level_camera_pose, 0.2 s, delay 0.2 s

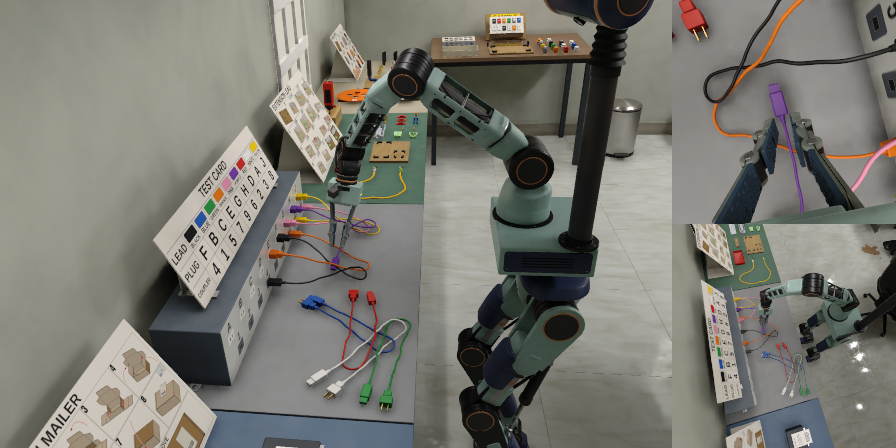R -54 895 1516, -20 96 -17, -96 -16 22, 20. Base. Camera 968, -3 48 87, 100 7 0
R487724629480596483404484522020 B500500500

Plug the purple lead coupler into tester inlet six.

R485724627490591459403500524020
